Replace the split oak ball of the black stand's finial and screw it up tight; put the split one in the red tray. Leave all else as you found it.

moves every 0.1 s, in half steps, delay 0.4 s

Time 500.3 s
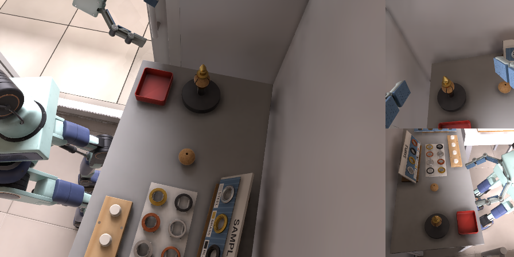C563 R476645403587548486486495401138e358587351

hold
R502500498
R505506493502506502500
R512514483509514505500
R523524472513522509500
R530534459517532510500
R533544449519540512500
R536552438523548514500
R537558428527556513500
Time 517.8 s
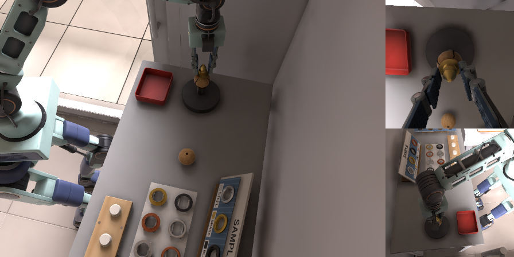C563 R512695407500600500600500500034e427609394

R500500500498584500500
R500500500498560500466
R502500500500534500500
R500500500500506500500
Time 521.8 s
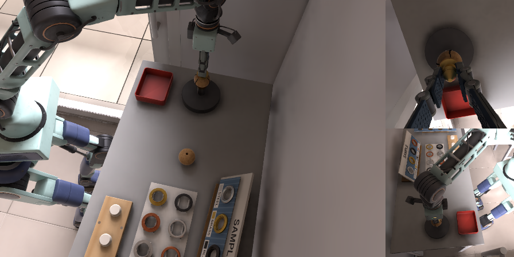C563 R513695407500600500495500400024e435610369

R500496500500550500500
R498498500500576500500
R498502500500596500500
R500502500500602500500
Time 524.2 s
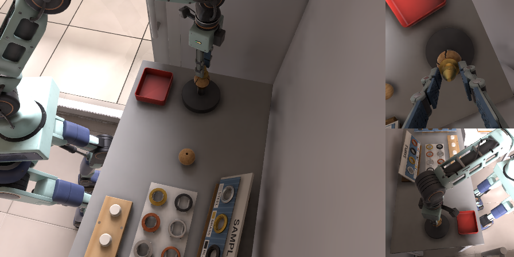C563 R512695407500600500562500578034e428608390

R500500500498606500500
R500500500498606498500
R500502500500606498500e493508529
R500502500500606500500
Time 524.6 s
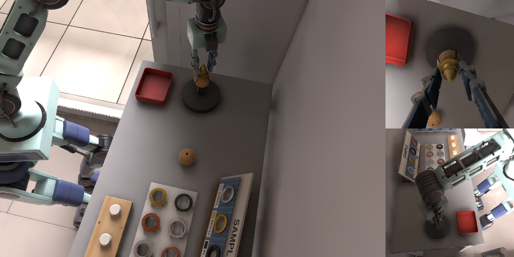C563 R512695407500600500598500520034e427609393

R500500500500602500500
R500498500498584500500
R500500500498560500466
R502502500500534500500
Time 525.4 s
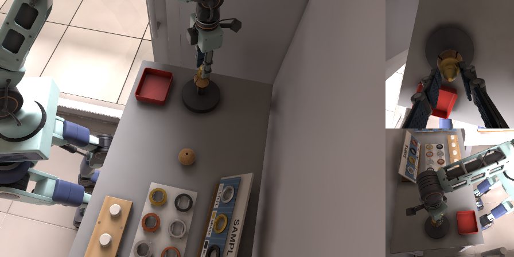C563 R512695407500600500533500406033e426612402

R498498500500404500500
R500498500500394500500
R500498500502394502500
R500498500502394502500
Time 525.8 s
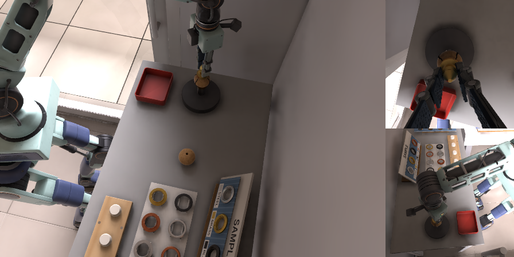C563 R512695407500600500551500414024e426611400

R500498500502394502500
R500498500502394502500
R500498500500394502500
R500498500500394502500
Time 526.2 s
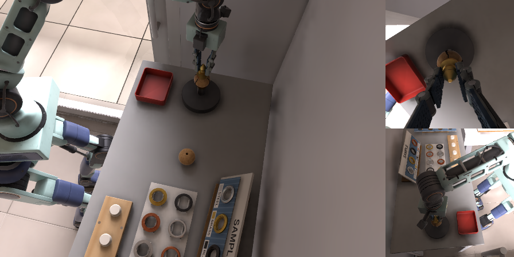C563 R512695407500600500594500466024e426610397

R500498500502394502500
R500498500502392502500
R502496500500394500500
R502496500500394500500
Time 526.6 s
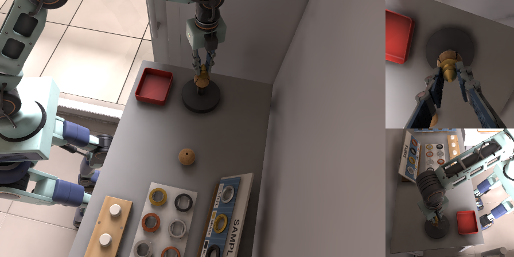C563 R512695407500600500590500544024e427609392

R502496500502396500500
R502496500502394500500
R502496502500392500500
R502496502502394500500
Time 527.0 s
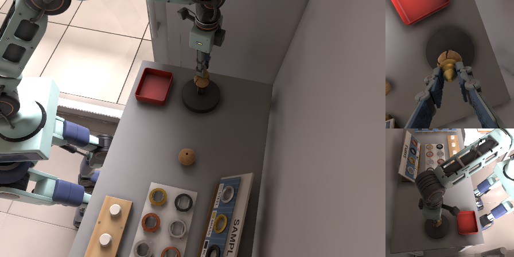C563 R512695407500600500530500596024e428608387

R500496502502396500500
R500496502502394500500
R500496502502394502500
R500496502502394502500
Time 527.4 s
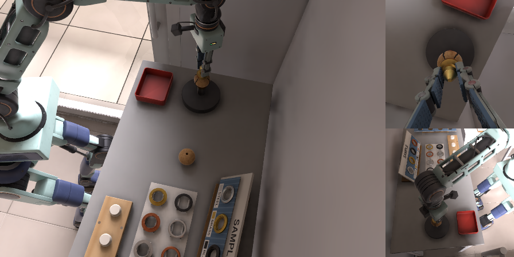C563 R512695407500600499452501588024e430608383

R500496502502392502500
R500496502502396502500
R500494502502396502500e505500485
R498494502502394502500
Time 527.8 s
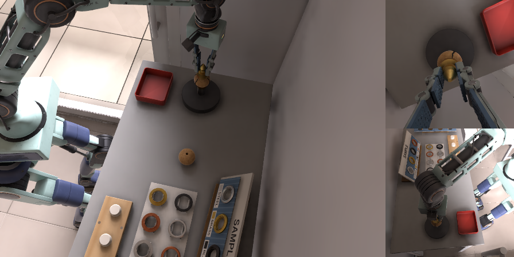C563 R512695407500600499404500528024e431608378

R498494502502392500500
R498494502502394502500
R498494502502398502500
R498494502502416500500
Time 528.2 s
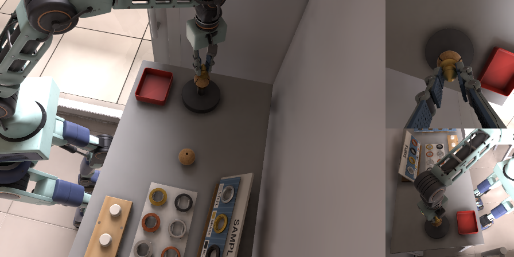C563 R513695407500600500419500441024e433608374

R498494502502438500500
R498494502502466500500
hold
R498494500500498500500
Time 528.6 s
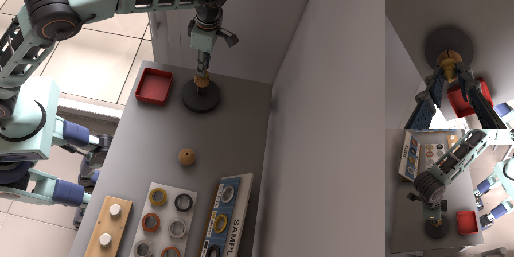C563 R513695407500600500483500401024e434610369

hold
hold
R498498500500500500500
hold
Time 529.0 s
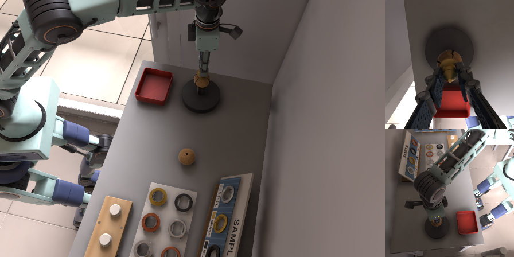C563 R513695407500600500505499400024e435610369

hold
hold
R500500500
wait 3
R498498500500504500510
R498496500500524500500
R498494500500548500500
R500498500500576500500
R500502500500596500500
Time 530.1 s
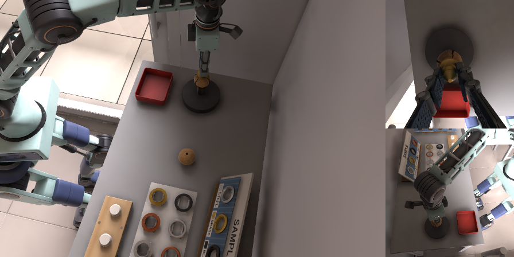C563 R513695407500600500505500400024e435610369

R500500500500604500500
R500500500500608500500
R500500500498606500500
R500502500498606500500
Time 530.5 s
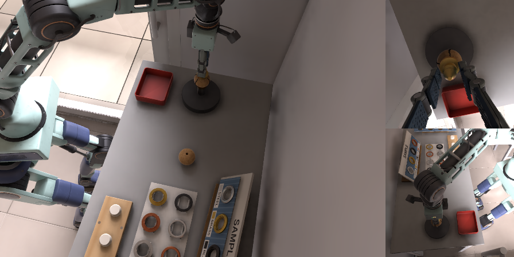C563 R512694407500600500471500404034e434609370

R500500500498606500500
R500500500500606500500
R500500500500604498500
R500502500498606500500
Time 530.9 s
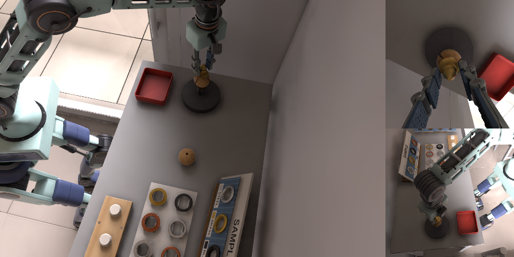C563 R512694407500600500407500463034e432608376

R500500500498606500500
R500500500500606500500
R500500500500606500500
R500500500498606500500
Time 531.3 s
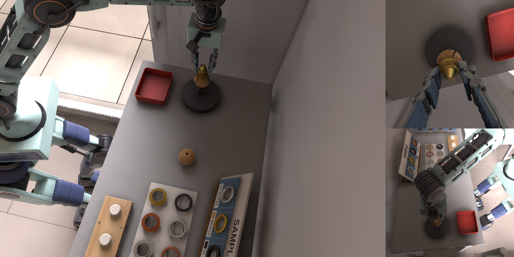C563 R512694407500600500409500541034e430607380

R500502500498606500500
R500500500500604500500
R500500500500606500500
R500500500498606500500
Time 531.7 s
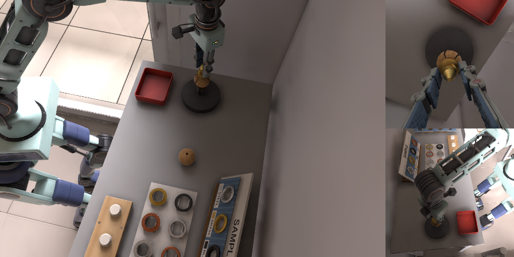C563 R512694407500600500457500590034e430607383

R500502500498606500500
R500502500500606498500
R500502500500608498500
R500500500498606500500
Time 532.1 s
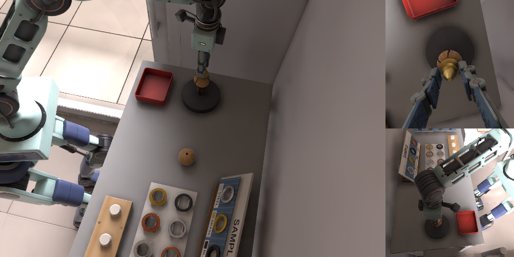C563 R512694407500600500535500594034e429608387

R500500500498606500500
R500500500500604500500
R500500500500606500500
R500500500500606500500
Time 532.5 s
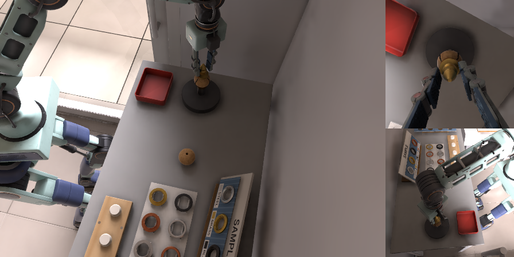C563 R512695407500600500592499540034e427608392

R500500500498606500500
R500500500498602500500
R500502500500584498500
R500502500500562498466
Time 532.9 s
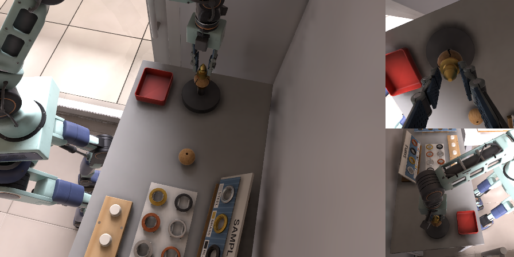C563 R512695407500600500592500461034e427610396

R500498500500532500500
R500500500500506502500
R500500498500478500500
R500500500500452500500
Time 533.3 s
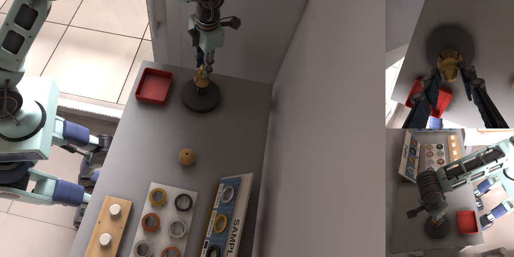C563 R512695407500600500537500407034e425611401

R500500500500426500500
R500500500500404500500
R500500500500396500500
R500500500500394500500e503496486
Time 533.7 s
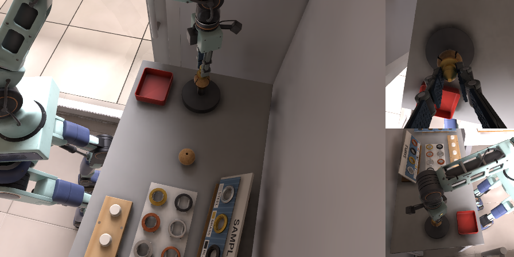C563 R512695407500600500536500407024e426611401

R500498500500392500500
R500498500500394502500
R500498500502394502500
R500498500502394502500
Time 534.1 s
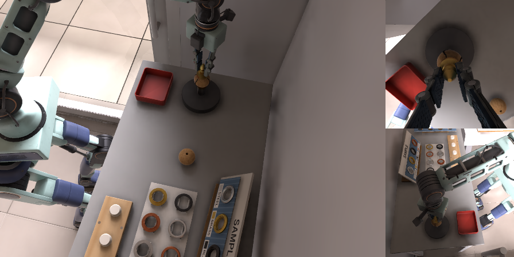C563 R512695407500600500585500448024e426610397

R500498500502394502500
R500498500500394500500
R500498500500394500500
R500498500502394502500
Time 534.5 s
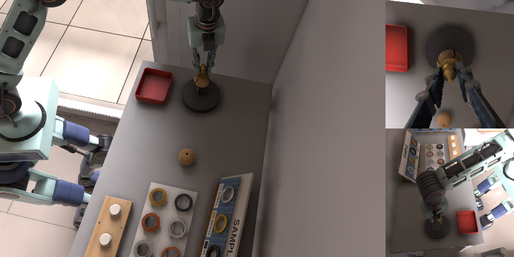C563 R512695407500600500597500525024e427609393

R500496500502392502500
R500496500500392500500
R500496500502394500500
R500496500502394500500
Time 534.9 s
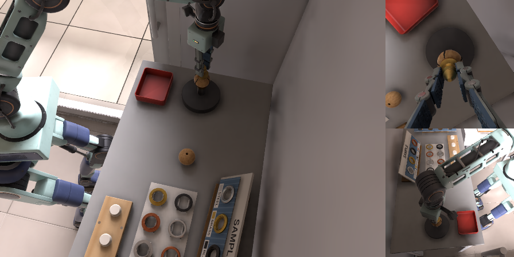C563 R512695407500600500540500591024e428608387

R500496500502392500500
R500496500502392500500
R500496500502396500500
R500494500500392502500
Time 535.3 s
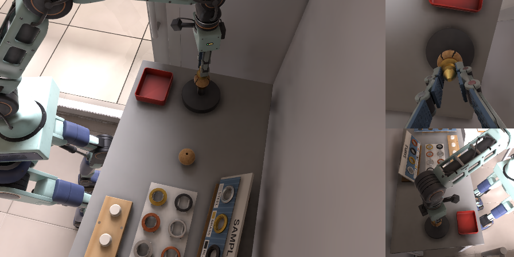C563 R512695407500600500472500596024e429608384

R500494500500394502500
R500494500502394502500
R500494500502394500500
R500494500502392500500
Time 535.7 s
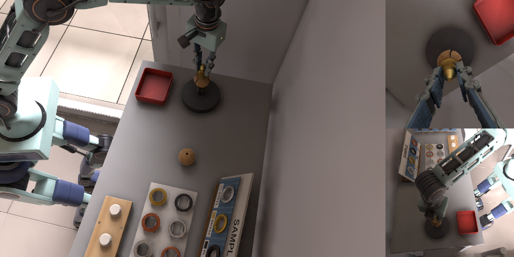C563 R512694407500600500411500546024e430607379

R500500500500392502500
R500502500500394502500
R498500500500394500500
R498500500502398500500
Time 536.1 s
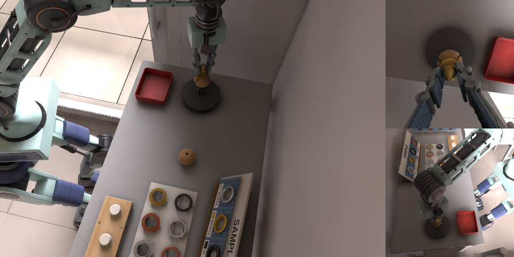C563 R513694407500600500405500468024e432608375

R500500500502416500500
R500500500500438500500
R500500500500466500500
R500500502500488500500
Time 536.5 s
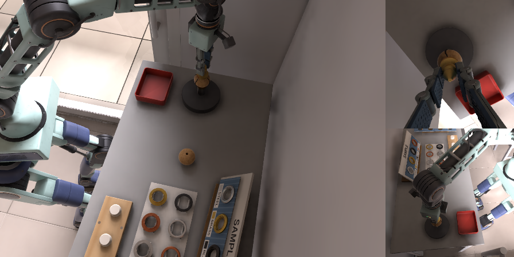C563 R513693407500600500457500410024e434609371

R500500500
hold
R500498500
R500488500
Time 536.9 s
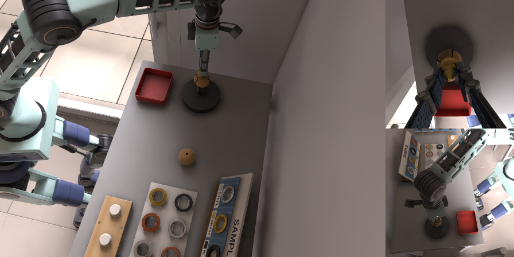C563 R512693407500600500504500400024e435610368

R500476496
R498474482500508500500
R494478462500516502500
R492490438500524502500
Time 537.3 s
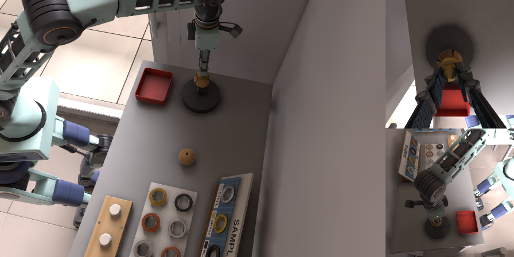C563 R512693407500600500505500400024e435610368

R491504423500530500500
R491524425500534500500
R492542432500536500500
R493562448498536500500
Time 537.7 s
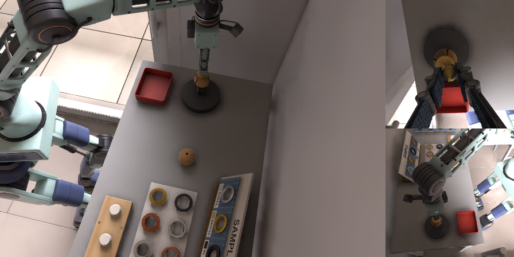C563 R512689403500600500499500400024e433608366

R494576458498538500500
R495586466500536500500e512508499
R495590468500536500500
R495590470498534500500
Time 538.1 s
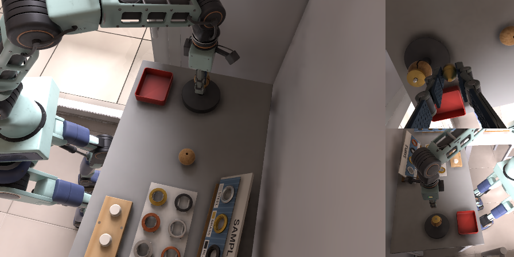C563 R510693387500600500474500403024e429605360

R496588474498530498500
R496578484500520498500
R499562492500510500500
R500542498
